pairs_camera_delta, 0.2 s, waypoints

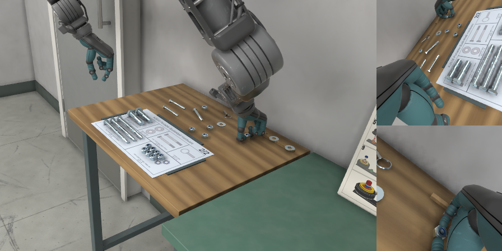R 186 44 1181, -5 88 46, 76 -27 60, 8, tips 17 30 107, 18 62 108, 7 43 74, -10 40 66. L -289 -159 1228, -15 88 45, -99 -10 -13, 4, tips 15 -33 124, 16 -61 126, 6 -44 74, -10 -40 66. Base. Camera 568, 5 -89 -46

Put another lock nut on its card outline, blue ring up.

R: position x=+0 y=+1 z=+0 grip=-3 thumb thumb_x=+0 thumb_y=+1 thumb_z=+0 index index_x=+0 index_y=-3 index_z=+0 middle middle_x=+0 middle_y=+0 middle_z=+0 ring ring_x=+0 ring_y=+0 ring_z=+0 | L: position x=+0 y=+0 z=+0 thumb thumb_x=+0 thumb_y=+0 thumb_z=+0 index index_x=+0 index_y=+1 index_z=+0 middle middle_x=+0 middle_y=+0 middle_z=+0 ring ring_x=+0 ring_y=-1 ring_z=-1 | base forward=+0 left=+0 turn_left=+0.0
